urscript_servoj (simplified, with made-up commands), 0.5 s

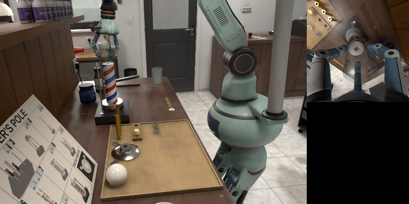R joints 6 20 76 1 71 60, 559 -55 295, 13 -1 -99, 40 -92 6, 53, tips 0 -35 146, 30 17 146, -29 17 146. Torso joints 314. Base. Camera 454 982 494, -8 -92 -39, -99 10 -3
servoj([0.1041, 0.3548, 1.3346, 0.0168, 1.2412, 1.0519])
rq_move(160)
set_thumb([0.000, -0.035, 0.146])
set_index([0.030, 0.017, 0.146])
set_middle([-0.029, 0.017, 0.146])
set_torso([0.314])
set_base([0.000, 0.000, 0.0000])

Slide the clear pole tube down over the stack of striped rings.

servoj([0.1046, 0.3971, 1.5011, 0.0191, 1.0312, 1.0466])
rq_move(186)
set_thumb([0.000, -0.020, 0.141])
set_index([0.011, 0.008, 0.139])
set_middle([-0.011, 0.007, 0.139])
